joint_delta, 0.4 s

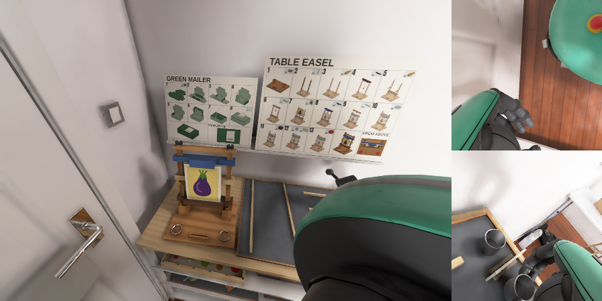R joints -11 49 38 46 11 -59 71, 124 -830 821, -1 0 -100, -40 -92 1, 29, tips 15 23 124, 23 67 125, 6 67 126, -10 41 58, -21 40 52. L joints -12 9 5 33 -2 -25 -4, 4 360 482, -68 16 -72, -73 -9 67, 25, tips 15 -27 124, 21 -67 126, 4 -66 125, -12 -68 122, -27 -70 109. Torso joints 370. Base. Head -36 31. Camera 83 -53 1450, 68 -50 -53, -59 -81 1

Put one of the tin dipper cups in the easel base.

R411458539690500404505485t501514497i499494498m500493498r500501499l500501499 L500500500499500500500501t500500500i500500499m500501500l500499500 E500500
